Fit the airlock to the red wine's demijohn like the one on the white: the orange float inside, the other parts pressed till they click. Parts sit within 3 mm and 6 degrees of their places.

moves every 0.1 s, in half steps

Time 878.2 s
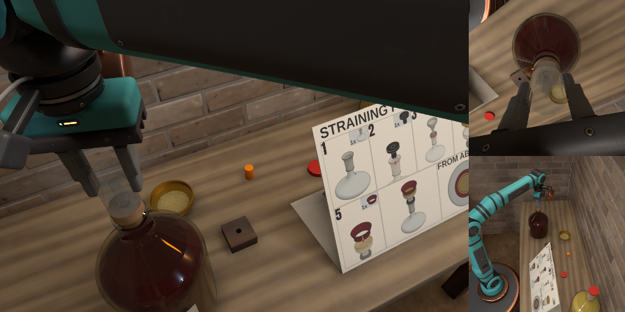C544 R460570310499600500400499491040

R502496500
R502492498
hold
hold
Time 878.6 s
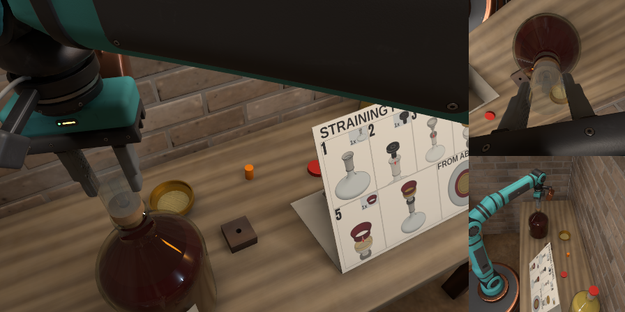C544 R460570310500600500400500491040

hold
R504492498500500500520
hold
hold
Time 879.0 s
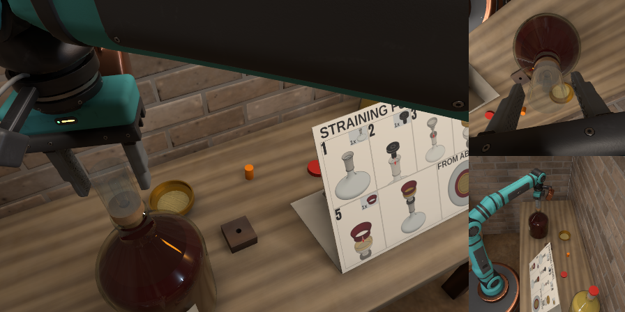C544 R460569310500600500400500491060

R502498500
hold
hold
hold
R502478500
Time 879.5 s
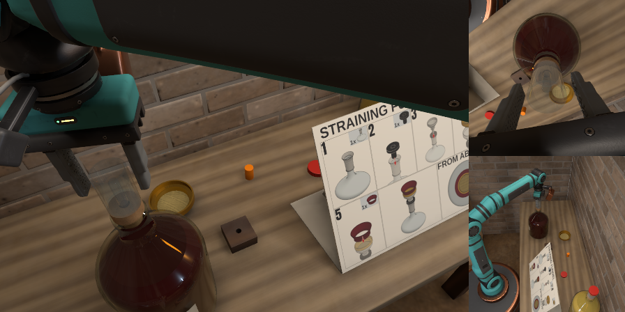C544 R460569310500600500400500491060

R504456500
R504430502
R505416509
R511422527
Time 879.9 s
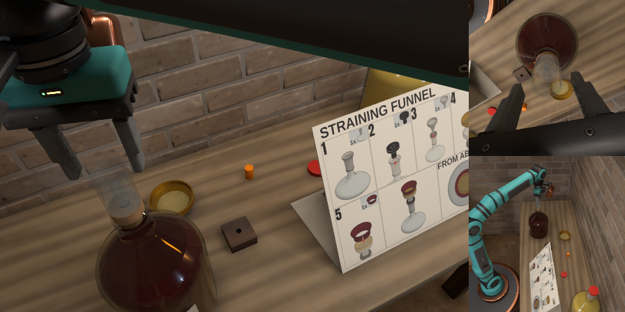C544 R460561310500600500400500491060

R519440552
R530474581
R540508602
R548540611500502500500
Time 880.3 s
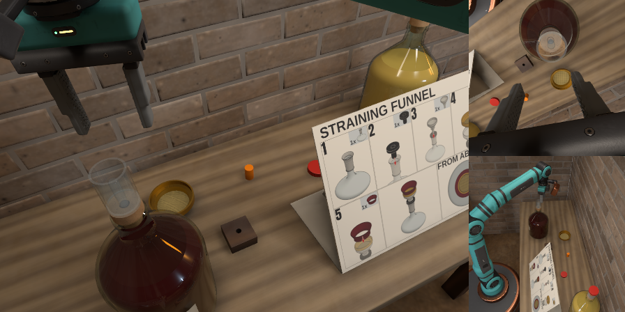C544 R464555321500600500400500490060

R552564611
R554580604500504500500
R555590597500506500500
R556598591502508500500
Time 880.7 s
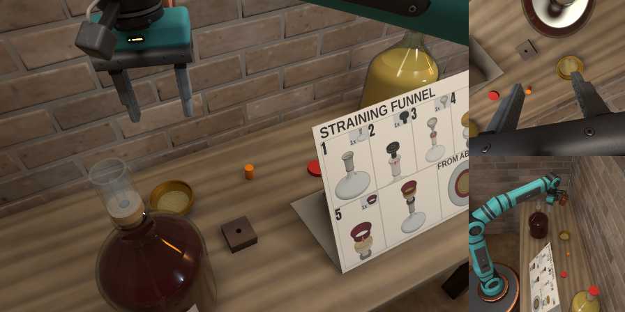C544 R471566339500600499400500492060

R556604585502508500500
R555608582502508500500
R554610579502508500500
R553612578502508498500
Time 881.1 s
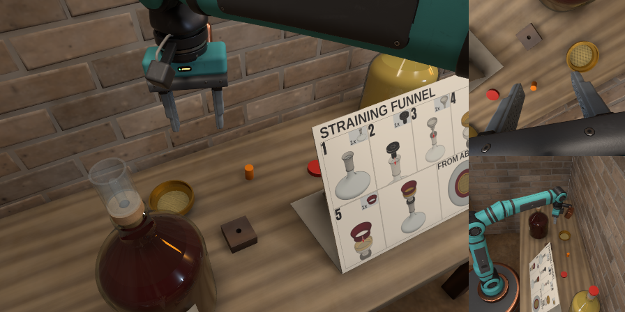C544 R480584353500600499400500497060

R550612576502510498500
R549614575500510500500
R546614576500508500500
R547614576500508500500
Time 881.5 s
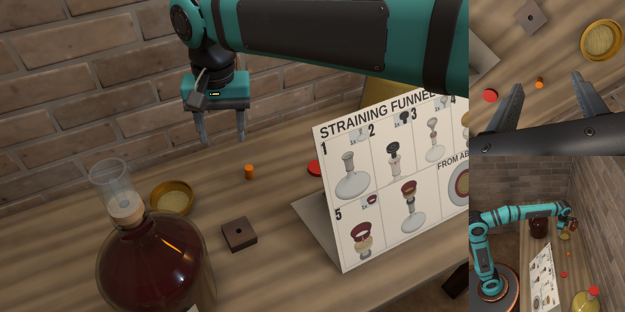C544 R488603365500600499400500502060

R544614575502506500500
R542616575
R541614572
R537612564
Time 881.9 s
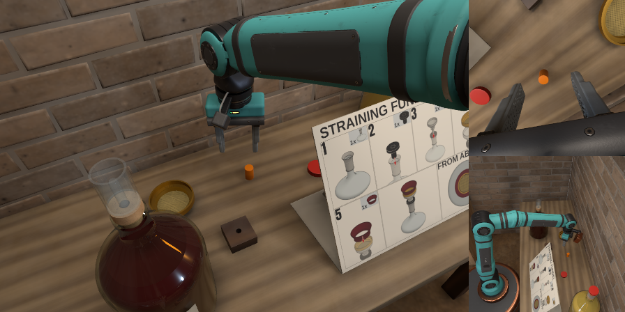C544 R494622378500600499400500505060

R531602555
R522584539
R513562525
R509538512
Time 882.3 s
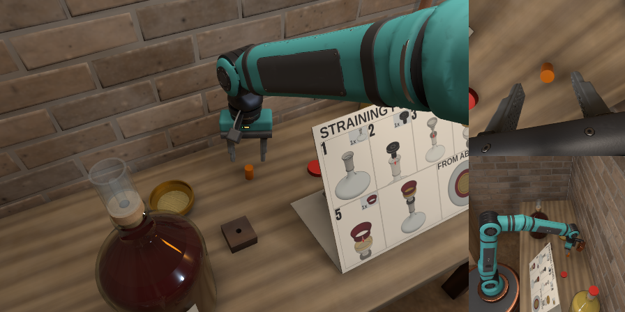C544 R498637386500600500400500505060

hold
hold
R500498498500502500500
hold
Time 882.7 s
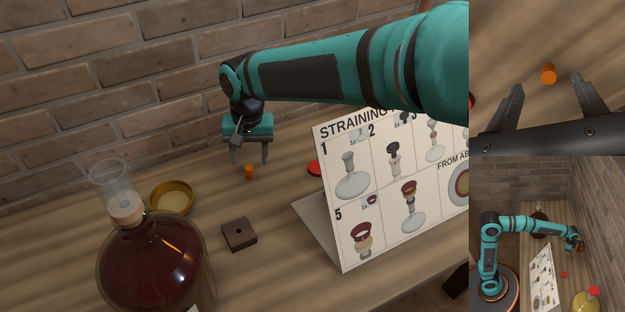C544 R499640386500600500400500505060

hold
hold
R500508502500500500486
R498518504
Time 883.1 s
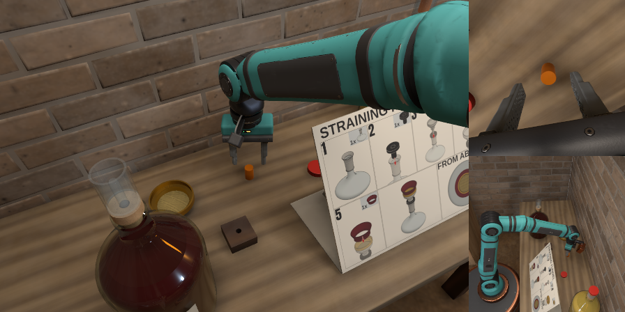C544 R499640386500600500400500506047

R498528504
R498532502
R500528500
R500520498
